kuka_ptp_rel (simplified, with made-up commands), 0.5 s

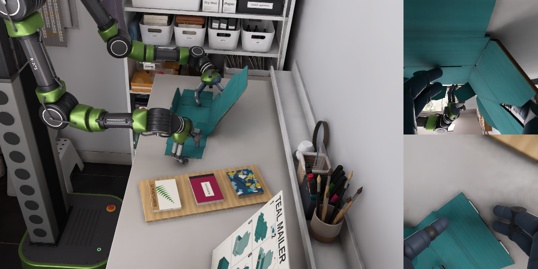R joints 10 3 96 48 -68 111, 577 -202 18, 27 15 -95, -59 -76 -28, 59, tips 0 -39 137, 12 38 138, -12 37 138. L joints 12 20 64 69 -57 156, 644 138 31, 3 -82 -57, 99 -5 12, 82, tips 0 50 146, 12 -49 147, -12 -49 146. Torso joints 747. Base. Camera 609 -1318 923, 0 81 -59, 100 3 5

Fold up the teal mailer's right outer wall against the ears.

R: PTP_REL {A1 -2.08, A2 -0.11, A3 0.19, A4 -0.96, A5 1.47, A6 1.57}
R: GRIP(60.6)
R: SET_middle({middle_x 0.0, middle_y 1.2, middle_z 0.0})
L: GRIP(85.5)
L: SET_index({index_x 0.0, index_y -1.0, index_z -0.6})
